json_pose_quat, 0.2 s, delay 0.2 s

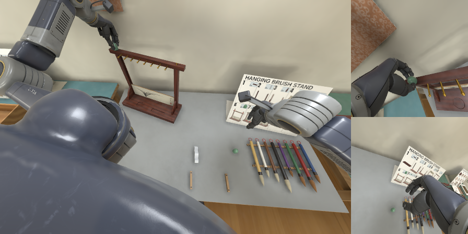R 442 -78 281, -1 0 -100, 100 0 -1, 28, tips 15 25 125, 24 68 126, 6 68 126, -10 40 66, -22 39 60. L 438 642 372, -1 0 -100, -86 -50 1, 17, tips 16 -31 124, 24 -64 125, 6 -63 125, -10 -40 58, -21 -40 53. Base. Head 34 57. Camera 90 40 674, 45 30 -84, 55 -83 0
{"right": {"position": [0.442, -0.078, 0.281], "rotation": [0.003, -0.707, -0.708, 0.002], "gripper": 0.028, "thumb": [0.015, 0.025, 0.125], "index": [0.024, 0.068, 0.126], "middle": [0.006, 0.068, 0.126], "ring": [-0.010, 0.040, 0.066], "little": [-0.022, 0.039, 0.060]}, "left": {"position": [0.438, 0.642, 0.372], "rotation": [0.001, 0.867, -0.498, -0.003], "gripper": 0.017, "thumb": [0.016, -0.031, 0.124], "index": [0.024, -0.064, 0.125], "middle": [0.006, -0.063, 0.125], "ring": [-0.010, -0.040, 0.058], "little": [-0.021, -0.040, 0.053]}, "base": [0.000, 0.000, 0.000], "head": [0.585, 1.001]}

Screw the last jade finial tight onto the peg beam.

{"right": {"position": [0.443, -0.078, 0.280], "rotation": [0.004, -0.707, -0.708, 0.001], "little": [-0.021, 0.039, 0.060]}, "left": {"position": [0.438, 0.643, 0.371], "rotation": [0.000, 0.614, -0.789, -0.002], "gripper": 0.002, "thumb": [0.015, -0.046, 0.119], "index": [0.023, -0.056, 0.123], "middle": [0.006, -0.055, 0.122], "ring": [-0.010, -0.041, 0.057], "little": [-0.021, -0.041, 0.051]}}
